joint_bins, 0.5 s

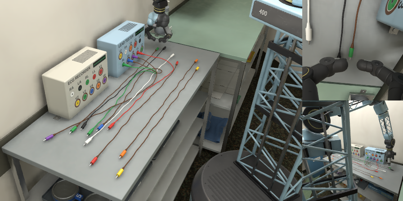R joints 72 66 -6 92 4 17 -32, 207 -706 63, -5 -12 -99, 69 -72 5, 16, tips 0 -21 157, 30 125 157, 0 18 160, -30 122 159. Torso joints 756. Base. Camera 1052 678 790, -42 -70 -57, -87 49 4

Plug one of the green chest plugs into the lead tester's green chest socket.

128 134 128 124 129 127 130 26 128 128 128 128 128 128 128 128 128 128 128 128 128 128 128 128
